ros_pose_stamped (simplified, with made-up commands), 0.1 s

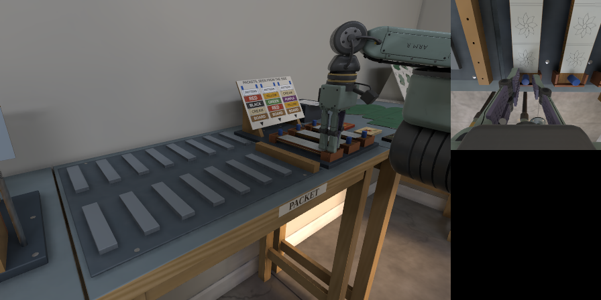R 483 -146 41, 0 1 -100, 1 -100 -1, 24. Base. Camera 151 440 260, 75 -55 -36, -59 -80 -1
pose: {position: {x: 0.4834, y: -0.1458, z: 0.0412}, orientation: {x: -1.000, y: -0.006, z: 0.001, w: 0.003}}
gripper: {position: 0.0236}
base: {forward: 0.0000, left: 0.0000, turn_left: 0.000}

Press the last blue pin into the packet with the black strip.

pose: {position: {x: 0.4834, y: -0.1458, z: 0.0472}, orientation: {x: -1.000, y: -0.006, z: 0.001, w: 0.003}}
base: {forward: -0.0001, left: 0.0002, turn_left: 0.000}
